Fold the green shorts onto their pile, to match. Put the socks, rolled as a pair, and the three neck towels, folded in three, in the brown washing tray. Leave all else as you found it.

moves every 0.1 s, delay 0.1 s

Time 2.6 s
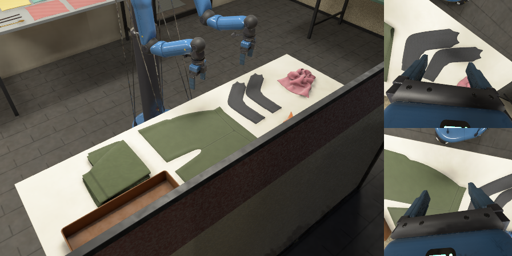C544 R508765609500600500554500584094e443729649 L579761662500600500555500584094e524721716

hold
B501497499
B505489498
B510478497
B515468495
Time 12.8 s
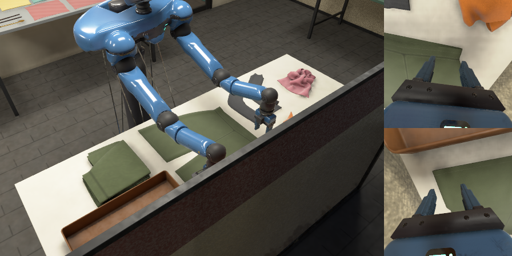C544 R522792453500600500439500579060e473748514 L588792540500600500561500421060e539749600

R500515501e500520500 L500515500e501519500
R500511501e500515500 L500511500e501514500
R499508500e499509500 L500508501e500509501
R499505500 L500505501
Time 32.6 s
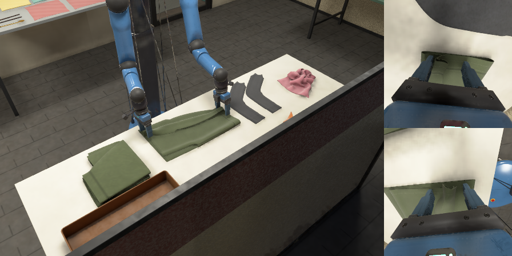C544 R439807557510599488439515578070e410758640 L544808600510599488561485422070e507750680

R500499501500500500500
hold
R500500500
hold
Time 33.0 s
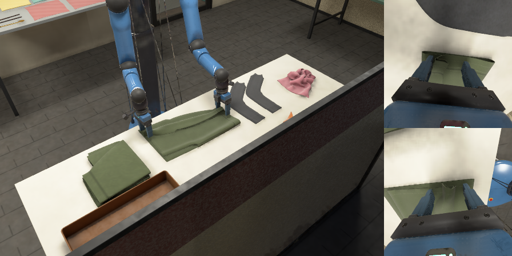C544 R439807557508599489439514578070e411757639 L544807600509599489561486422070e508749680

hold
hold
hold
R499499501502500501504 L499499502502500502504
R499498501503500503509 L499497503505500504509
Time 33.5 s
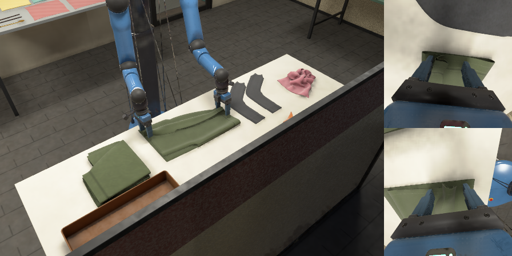C544 R439807557508599490439513578070e411757639 L544808600508599490561487422070e508749680

R499498501504500504500 L498496502507500506500
R499498502505500504514 L497495502508500507509
R498498502506500504500 L497495504509500507500
R498499503506500504507 L496495505509500507507
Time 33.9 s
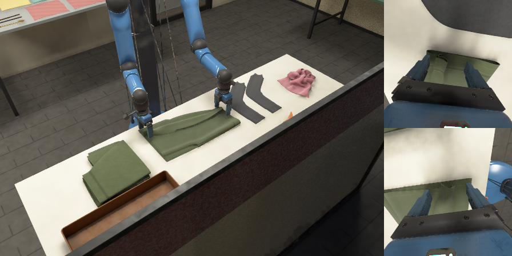C544 R438807557503600496439505579084e412757636 L543806601499600501561501421084e511746675

R498498504506500505500 L495496506510500508500
R497498504507500505503 L495496507510500508503
R496499505505500504500 L494497507508500506500
R495500506503500503500 L493499508505500504500
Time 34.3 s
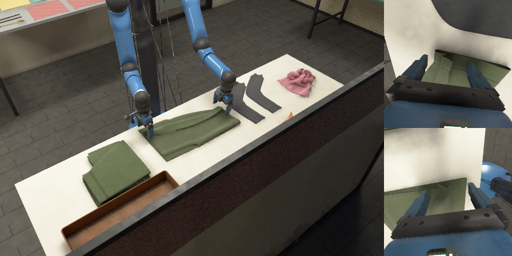C544 R437806559496600506439493579094e414756631 L541804604488598515560519423094e514742668

R491500511 L490499511503500502500
R488499516501500500500 L487499514501500501500
R486499520 L484500517
R486500521 L482500519
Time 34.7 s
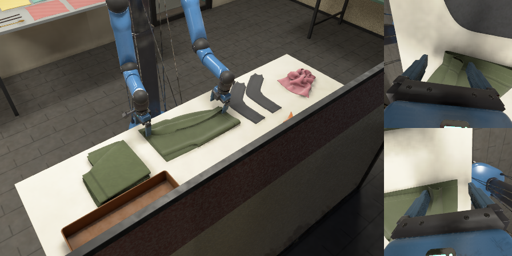C544 R433806564494599508439490578094e412757634 L536804609485597519560524423094e513743670

R489501520 L481500517
R494501516 L482501514
R499500511 L482501508
R503500508 L481501502
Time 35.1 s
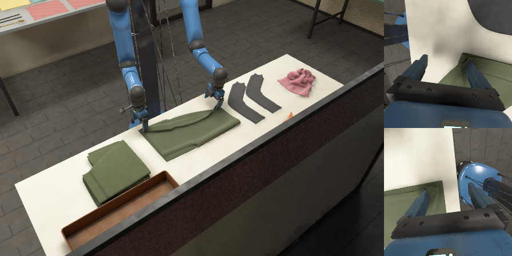C544 R429806572494600508439490579094e409758643 L528804616486597518560523423094e508749679

R505500507 L478501496
R506500506 L476500491
R506500506 L475500488
R506500506 L474500487
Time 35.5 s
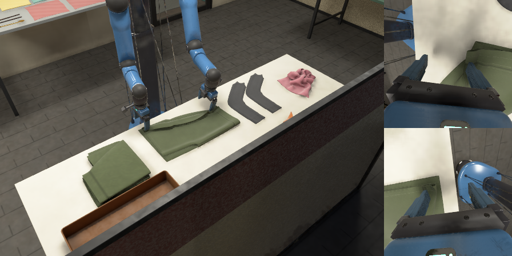C544 R431806575494599508439490579094e409758645 L518805614486597519560524423094e504750679

R506500506 L474500488
R506500506 L475499491
R506500506 L475499493
R507500506 L475500493
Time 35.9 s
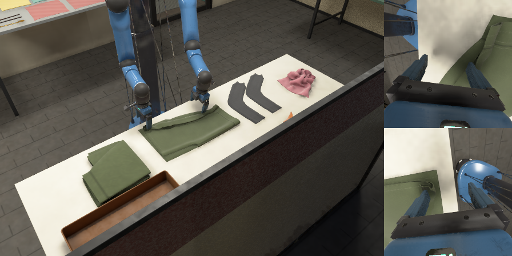C544 R434806578494599508439490579094e409758646 L507804609485597519560524423094e501749676

R507500505 L476500493
R506499504 L476500493
R505499504 L475500492
R504500504 L475499491
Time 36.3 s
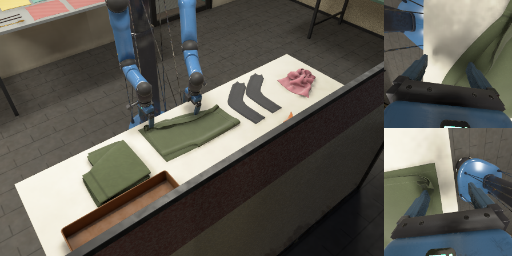C544 R437806580494599508439490579094e408758647 L496805606486597519560524423094e497748675

R504500503 L476499489
R504500503 L476500488
R503500502 L477500490
R502500502 L479500495
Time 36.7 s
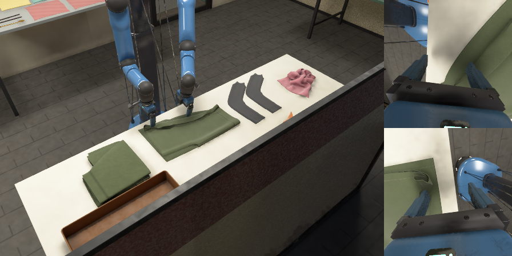C544 R439806581494599508439490579094e408758648 L485805601485597519560524423094e493746670

R499499503 L481499501
R494499505499500500500 L483499508
R488499508499500499500 L482499512
R483499511499500499500 L481498513
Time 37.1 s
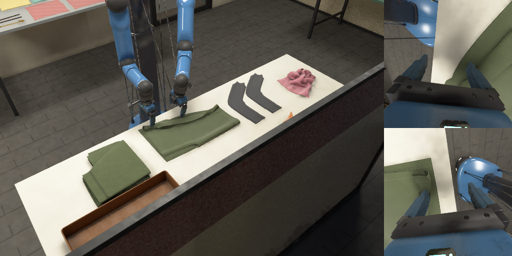C544 R437806583494600507439491579094e407758649 L477804602485597519560524423094e490746671

R482498511499500499500 L483498512
R484498509498500499500 L487497509
R490496505497500498500 L491496506499500499500
R495494500496500497500 L495493503498500498500
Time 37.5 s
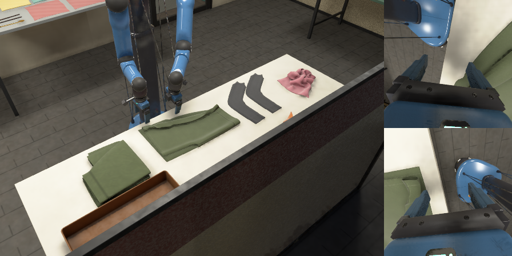C544 R430805587496600505439494579094e404758657 L470803607486597518560523423094e488748675

R496491497495500496500 L498490502497500498500
R496489496495500496500 L499488502497500498500
R496487495495500497500 L499486502497500498500
R496486494495500497500 L499485501498500498500
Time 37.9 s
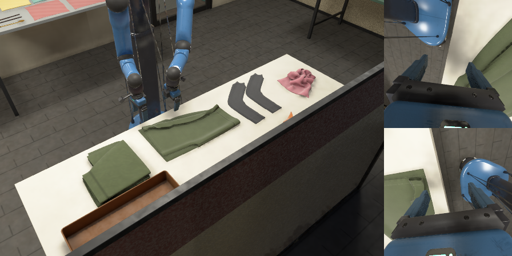C544 R428801586502600497439503579094e403757662 L469799608489598514560518422094e487750678

R496487494496500497500 L500486501498500498500
R497488495497500497500 L500487501498500498500
R499493497 L500492501
R499498499
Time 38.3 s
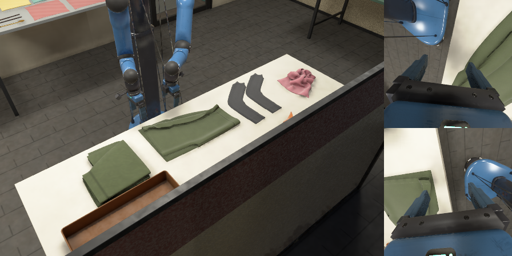C544 R427796583507599492439511579094e404757663 L469793608492599510561513422094e487750679

hold
hold
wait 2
R501500501
hold
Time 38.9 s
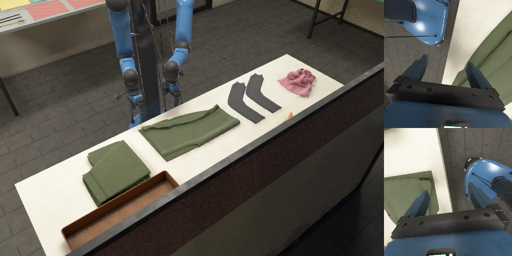C544 R427796583507599492439510579094e404757663 L469793608492599511561514422094e487750679

hold
hold
R506500498500500500493 L506500496500500500493
R512500495500500501485 L513500492500500500485
R515500494 L516500489
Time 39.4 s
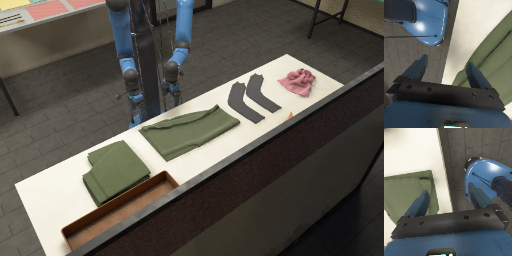C544 R428796583507599492439510578094e404757662 L470793608492599511561513422094e487750679

R516499493501500500476 L517500489499500500476
R517500493501500500500 L517500489
R518500493501500501477 L518500488499500499480
R518500493501500501500 L519500487
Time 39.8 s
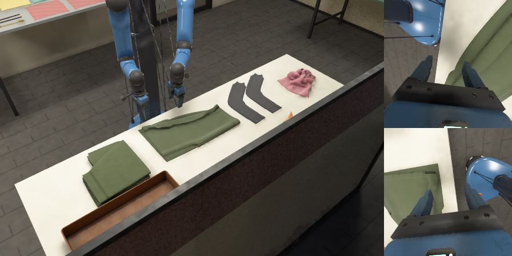C544 R435796580505600493439509579070e405758656 L478793603492599510561513422070e489749675

R519500491501500501488 L520501487499500499488
R520500490502500501500 L520502487
R520500490502500500487 L520502486499500500487
R521500490501500500500 L520502486
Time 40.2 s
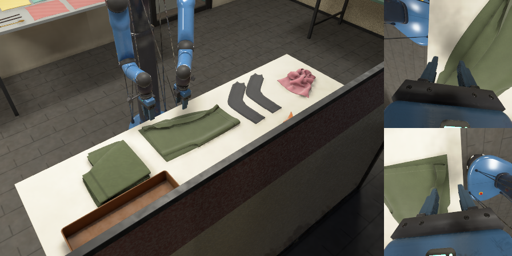C544 R443796576503600495439506579048e408758648 L486794597493599509561512422048e492746671

R521500490501500501487 L520502486499500499487
R521500489501500501500 L519502486
R521501489502500501487 L519503487499500499487
R522501488502500501500 L519504487
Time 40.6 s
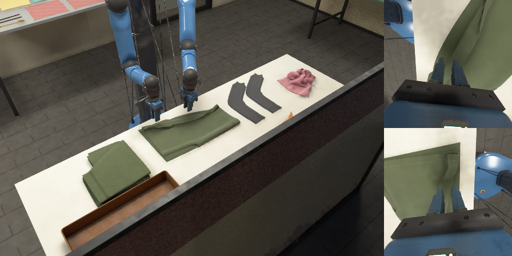C544 R453796571502600497439504579021e413757640 L495795591493599508561511421022e495743665

R522501487502500501493 L518504487499500499492
R522503487502500502500 L517506487
R523507486503500503500 L516509487
R523514484504500503500 L515515486500500500500
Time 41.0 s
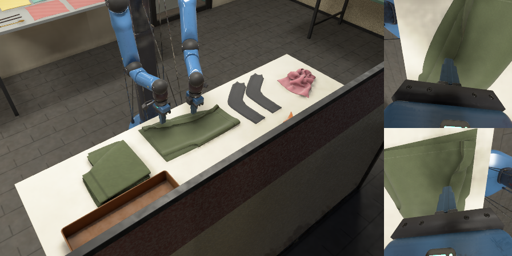C544 R462797566499600500439499579000e420755631 L503797585494600507561509421000e498739660

R523521484505500503500 L514521486
R518523487505500504500 L512522488500500500500
R511519492505500504500 L506519493501500501500
R497512507 L495512506
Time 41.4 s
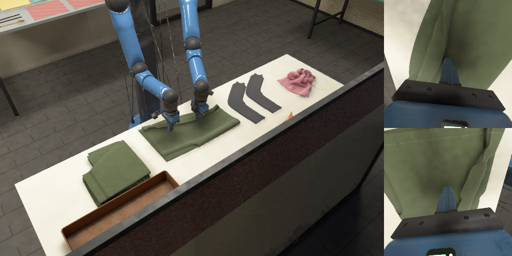C544 R472806559493599508439490579000e429750620 L509805579494599508561510421000e502732652

R484505522 L485505519501500501500
R477501531498500499500 L478502526
R477499533498500498500 L475499527
R477500533498500498500 L474500527
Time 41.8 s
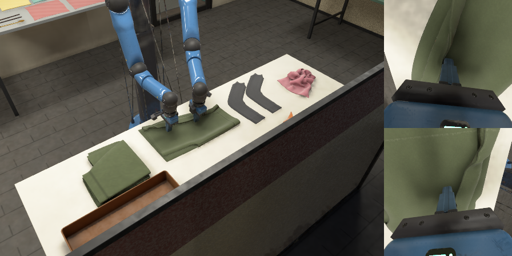C544 R467809566492599510439488578000e425753625 L504809585492599510561512422000e499737657

R478501530 L475501525
R479501527499500499500 L480501524
R480501523498500499500 L486500522500500500500
R481501516498500499500 L497500519
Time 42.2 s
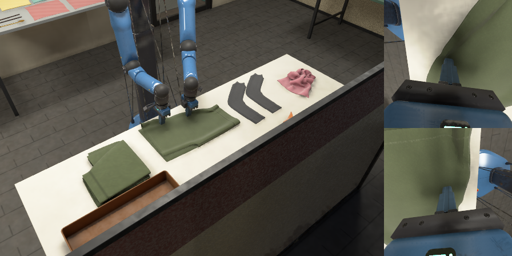C544 R457809580495600507439491579000e414757640 L494809596492599509561512421000e495746670

R482500509498500498500 L508500516499500499500
R482500500498500498500 L522501514497500498500
R481501492498500499500 L531501513497500497500
R483501489498500499500 L534501512497500497500
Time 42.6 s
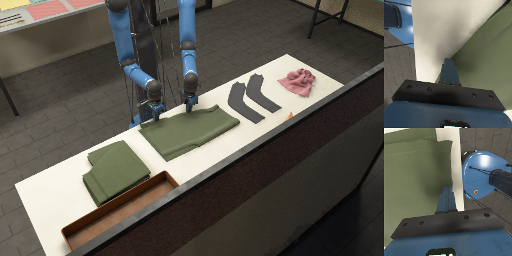C544 R449809584497600503439496579000e408758649 L497809604494600507561509421000e495750679

R485500490 L532500509497500498500
R486499491499500499500 L531500508497500498500
R487499491498500499500 L530500508498500498500
R486500491 L530500508498500498500
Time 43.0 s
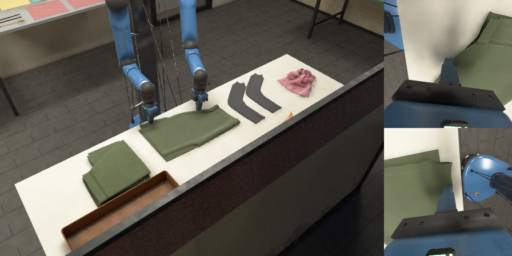C544 R442810579499600501439498579000e407758650 L511809608497600502561503421000e498753685

R486500490499500500500 L530499507498500498500
R486500488 L529500506
R485500488 L529500506
R484500489 L526500507
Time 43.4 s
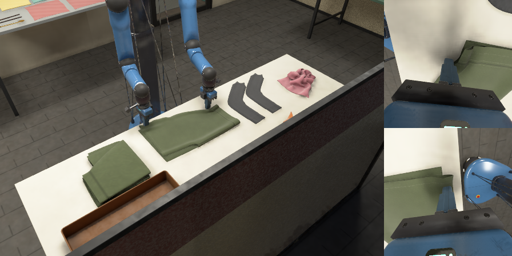C544 R436810575500600500439500579000e407758649 L524809611499600500561500421000e501753688

R484500492 L521500510
R482499498 L514499517
R481498503 L508498523
R484497504499500500500 L503497519
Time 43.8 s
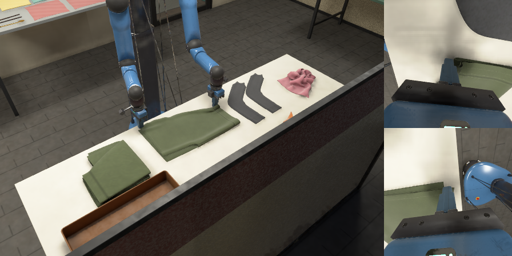C544 R429810572500600500439500579000e408758649 L534809616499600500561500421000e503754690

R490496502499500499500 L500496511
R495492499498500499500 L500492505
R498488497498500499500 L500488501
R500484496498500499500 L500484499
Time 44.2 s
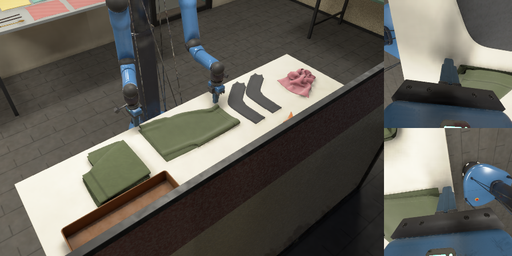C544 R424807572501600498439502579000e407758651 L535807622500600499561500421000e502755694

R501481497498500498500 L500482500
R501480498498500498500 L500481501
R501481498 L500482500
R501489498 L500489500
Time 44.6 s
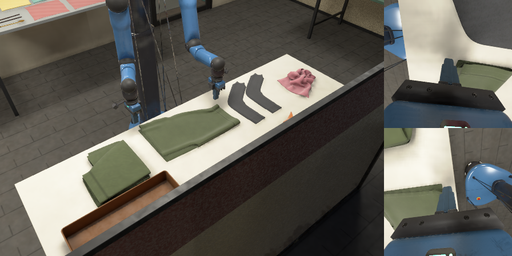C544 R424800571504600495439506579000e407758651 L535800622500600500561500421000e502755694

hold
R500500500
hold
hold
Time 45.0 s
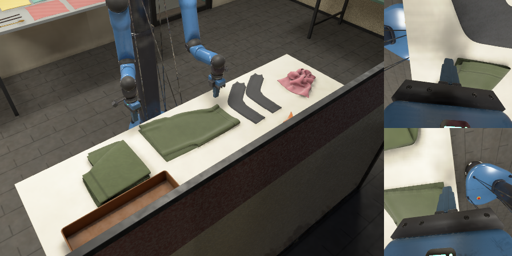C544 R424797570504600495439507579000e407758650 L535797622500600500561500421000e503755693

hold
B500500497
B502500489
B505501477
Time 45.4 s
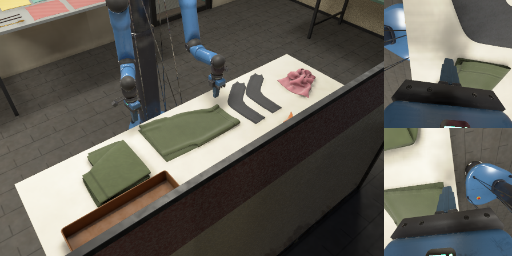C544 R424797571504600495439507579000e407758650 L535797621500600500561500421000e503755693

B508501465
B510501454
L500500499 B512501444
B514501436
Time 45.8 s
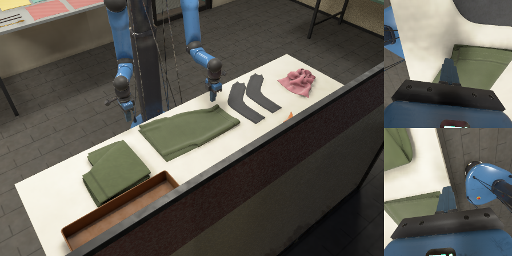C544 R413797571503600494447507585000e404758651 L528797610500600500553500415000e504755684

B515501430
B516501427
B517501424
R500500500499500500500 B517501424
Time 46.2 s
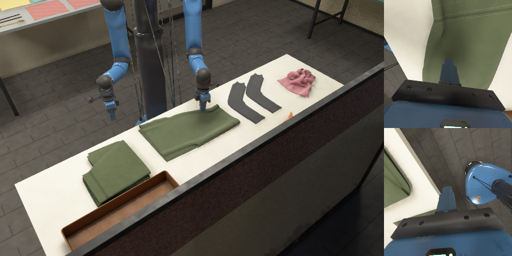C544 R391797573502600494466507594000e399758654 L512797588500600500534500406000e504755666

B516501426
B515501431
B513501437
B511501445
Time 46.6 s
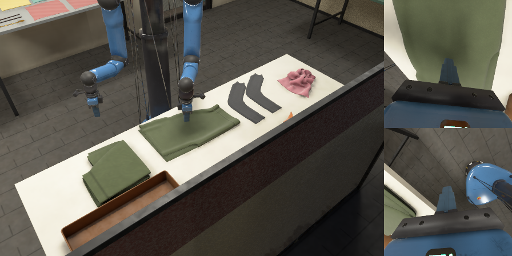C544 R369797581501600493488507599000e395758658 L490797568500600500512500401000e499755646

B510501455
B508501465
B505501477
B502500489
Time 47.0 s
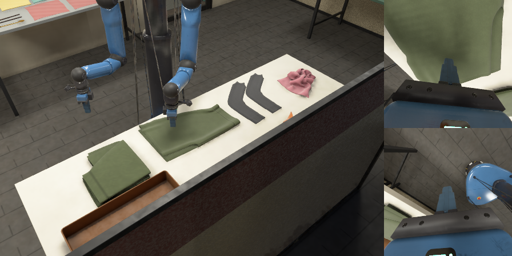C544 R355797589500600493502507600000e393758661 L474797559500600500498500400000e494755634

hold
hold
hold
hold
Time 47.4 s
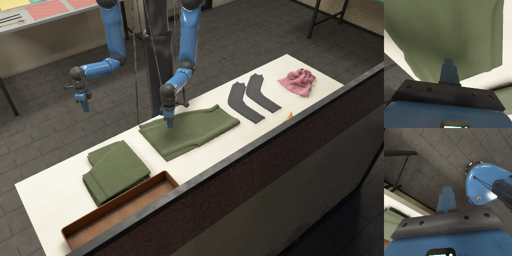C544 R354797590499600493504507600000e392758662 L471797558500600500496500400000e493755633

hold
R510500498500503500514 L500500497500503500514
R521500496500506500509 L500500494500506500509
R528500494501508500500 L500499492500508500500
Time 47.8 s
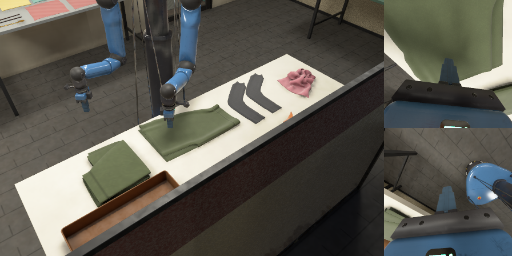C544 R356797590499600493506507600000e393758663 L471797557500600500494500400000e493755633

R532500493501509499512 L501499491500509500512
R537500492501510499500 L501500490500510500500
R542500491501511499511 L500500488500511500519
R545500489501513499500 L500500487500513500500
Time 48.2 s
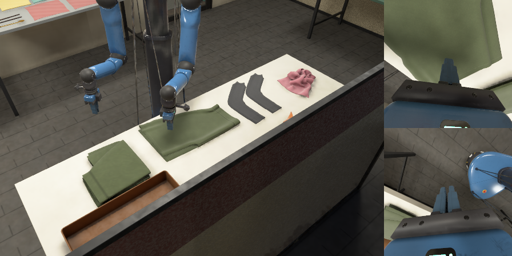C544 R370797587498600494519506598008e393758664 L471797553500600500481500402000e492753629

R548499489501514499506 L500499486500514500516
R550499489501514498500 L500499486500514500500
R552500488501514498507 L500500486499514500507
R553500487501515499500 L500500486499514500500
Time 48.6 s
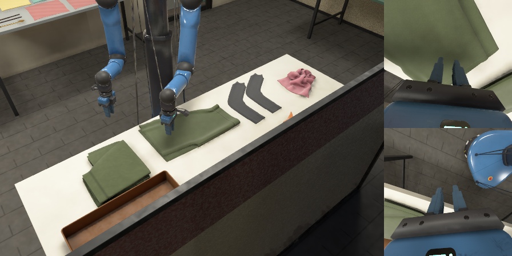C544 R390797582498600496539504592025e392758662 L471797547500600501461500408025e491751623

R552500488501515499506 L501499485500514500506
R551499488501514498500 L501500486500514500500
R549499488501514498505 L500500486500514500505
R547499489500513498500 L500500487500513500500
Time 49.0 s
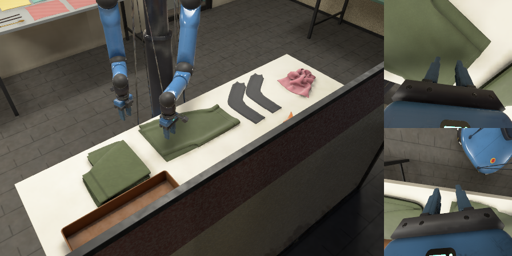C544 R413797577498600498558503581038e394758653 L472797541500600500442500419038e490749618

R544500490500512499504 L500499488499512500504
R539500491501511499500 L500499490499511500500
R535499492501510498503 L500499490500510500503
R530499493501508498500 L500500492500508500500
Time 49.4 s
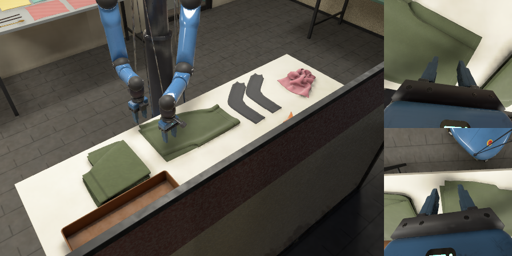C544 R432797572499600499572501569047e400756644 L472797536500600500428500431047e490746613

R524499494500506499500 L500499493500506500500
R513499497500504500500
L500499499500501500500
R500500500
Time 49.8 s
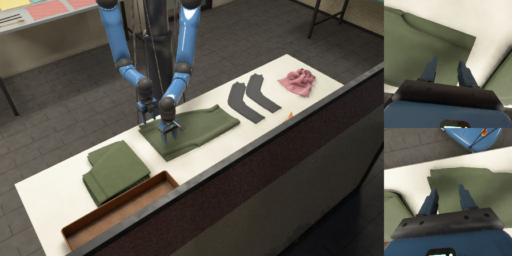C544 R442797570499600500579500562050e405754638 L472797532500600500422500438050e489744610

hold
hold
hold
hold
R499499500
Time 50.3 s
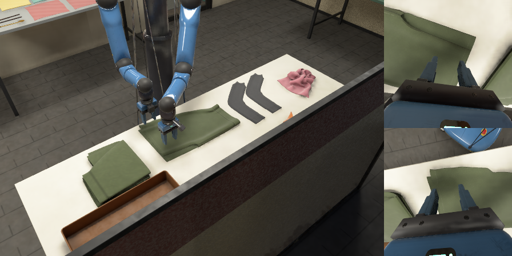C544 R442797570500600500579500561050e405754638 L472797532500600500421500438050e489744610

hold
hold
hold
R500504500 L500504500
R500508500 L499508500
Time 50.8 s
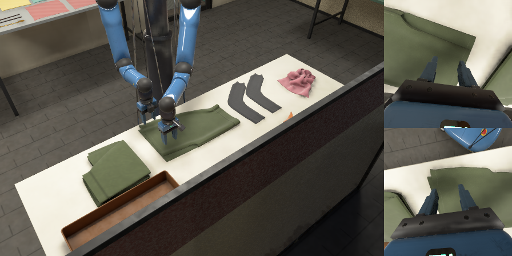C544 R442797570500600500579500562050e405754638 L472797533500600500421500438050e489744610

R499512500 L499511500
R499514500 L498513500
R499515500 L498515500
R499515501 L498516500499500500500
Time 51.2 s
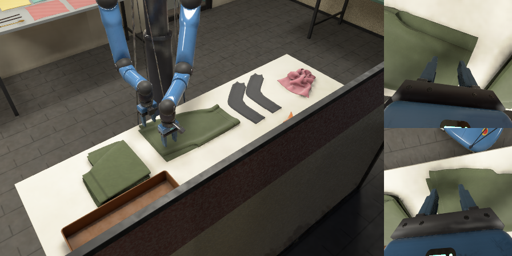C544 R442802570500600500579500562050e404754639 L471802533500600501421500438050e489744610

R500515500 L498515500
R500514500 L499514500
R500512500500500499500 L499512500
R499509500 L499509500
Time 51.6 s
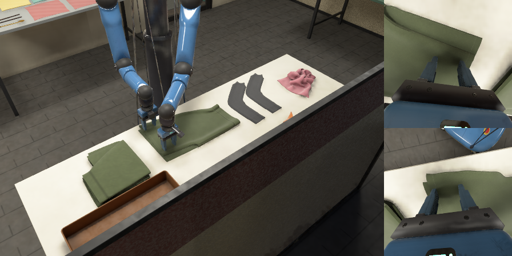C544 R442808570500600500579500562050e404755640 L470808532500600500421500438050e489744610

R499505500
L500502500
L500502500
hold
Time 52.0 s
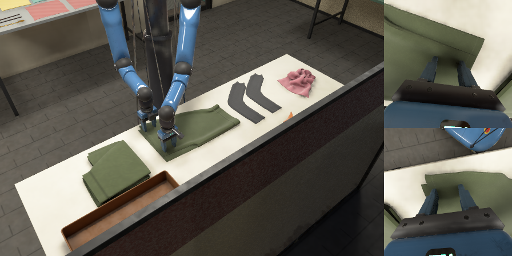C544 R442811570501600500579500562050e404755640 L470811532500600499421500438050e489744610

R500501500500500500496 L500502500500500500496
R501501501 L501502501
R501502501500500500490 L501501501500500500490
R501502501 L502502501
